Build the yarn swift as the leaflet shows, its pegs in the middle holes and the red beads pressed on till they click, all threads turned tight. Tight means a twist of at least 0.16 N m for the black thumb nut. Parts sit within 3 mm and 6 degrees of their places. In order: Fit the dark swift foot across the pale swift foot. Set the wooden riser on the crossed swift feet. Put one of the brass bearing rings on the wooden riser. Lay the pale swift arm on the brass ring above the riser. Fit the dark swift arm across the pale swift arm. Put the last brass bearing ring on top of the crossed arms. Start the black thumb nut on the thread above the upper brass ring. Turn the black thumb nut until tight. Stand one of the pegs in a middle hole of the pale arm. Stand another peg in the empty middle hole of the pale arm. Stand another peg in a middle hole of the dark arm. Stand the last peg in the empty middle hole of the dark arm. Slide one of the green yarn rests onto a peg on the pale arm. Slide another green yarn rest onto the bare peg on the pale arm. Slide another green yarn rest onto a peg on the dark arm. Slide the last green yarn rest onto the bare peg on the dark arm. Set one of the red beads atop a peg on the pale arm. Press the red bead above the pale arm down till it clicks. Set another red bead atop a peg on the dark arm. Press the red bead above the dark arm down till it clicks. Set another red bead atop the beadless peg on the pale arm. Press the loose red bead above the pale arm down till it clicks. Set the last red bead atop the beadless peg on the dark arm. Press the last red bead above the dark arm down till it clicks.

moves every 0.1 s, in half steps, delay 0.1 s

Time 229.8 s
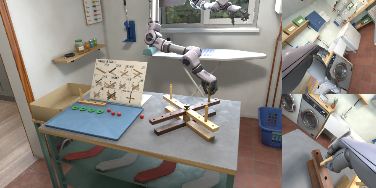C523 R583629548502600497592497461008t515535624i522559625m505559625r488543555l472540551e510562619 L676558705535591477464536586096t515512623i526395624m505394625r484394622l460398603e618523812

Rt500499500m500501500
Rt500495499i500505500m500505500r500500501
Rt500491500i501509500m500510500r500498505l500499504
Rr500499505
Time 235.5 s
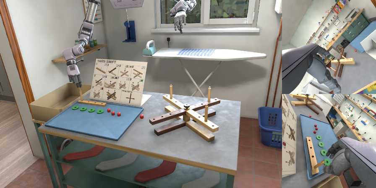C523 R379630614500600500538500407030t515524624i522569625m505569625r489540566l473538559e380562714 L556558653507591458537536585096t515512623i526395624m505394625r484394622l460398603e594523769

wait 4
R501500498
hold
hold
hold
R504516501
R506532500
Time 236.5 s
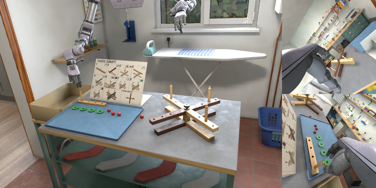C523 R379630614500600500538500407030t515524624i522569625m505569625r489540566l473538559e380562714 L556558653507591458537536585096t515512623i526395624m505394625r484394622l460398603e594523769

R506544502
R502546501
R500548500
R500546500
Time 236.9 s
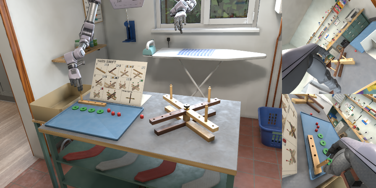C523 R379638615500600500538500407030t515524624i522569625m505569625r489540566l473538559e383563711 L556558653507591458537536585096t515512623i526395624m505394625r484394622l460398603e594523769

R500534500
R499526502
R501514498
hold
